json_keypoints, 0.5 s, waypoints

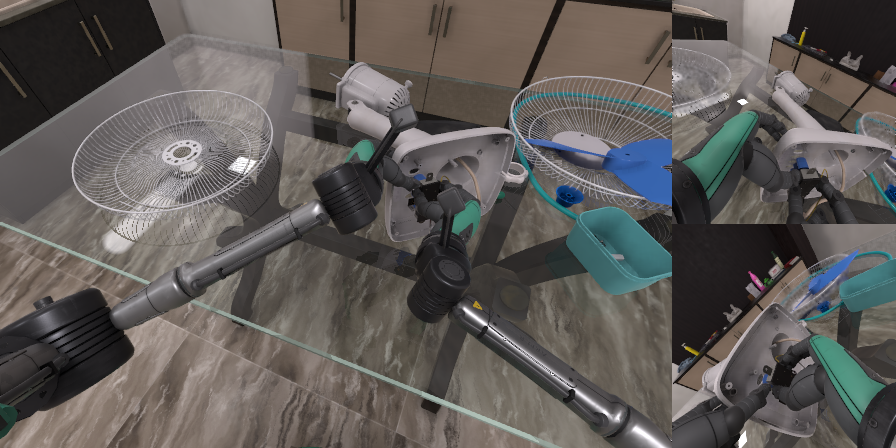R 556 -46 126, 82 49 -30, 49 -87 -9, 20, tips 14 26 124, 23 61 126, 7 62 127, -10 43 56, -22 42 51. L 569 7 152, 49 -61 -62, -77 -64 2, 55, tips 15 -12 124, 24 -82 125, 6 -82 125, -10 -40 66, -21 -39 60. Camera 128 16 542, 62 14 -77, 20 -98 -2
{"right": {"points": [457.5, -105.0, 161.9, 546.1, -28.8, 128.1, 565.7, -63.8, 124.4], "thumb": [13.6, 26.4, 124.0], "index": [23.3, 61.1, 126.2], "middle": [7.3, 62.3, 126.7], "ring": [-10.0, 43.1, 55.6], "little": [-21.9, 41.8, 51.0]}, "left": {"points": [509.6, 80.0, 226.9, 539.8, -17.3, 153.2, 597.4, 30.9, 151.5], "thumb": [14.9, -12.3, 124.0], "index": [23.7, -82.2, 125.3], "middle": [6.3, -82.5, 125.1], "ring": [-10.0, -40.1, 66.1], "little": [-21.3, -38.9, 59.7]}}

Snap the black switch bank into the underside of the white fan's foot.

{"right": {"points": [457.8, -104.2, 162.5, 550.0, -34.2, 128.1, 562.5, -56.6, 125.7], "thumb": [20.2, 70.2, 103.2], "index": [19.5, 35.1, 114.3], "middle": [5.2, 38.1, 113.3], "ring": [-10.2, 43.4, 55.4], "little": [-21.5, 41.7, 51.0]}, "left": {"points": [511.1, 78.0, 225.3, 542.4, -18.9, 152.0, 598.2, 27.8, 150.3], "thumb": [14.8, -14.7, 124.1], "index": [23.7, -80.4, 125.3], "middle": [6.3, -80.3, 125.1], "ring": [-9.8, -40.1, 66.6], "little": [-21.3, -39.2, 60.1]}}
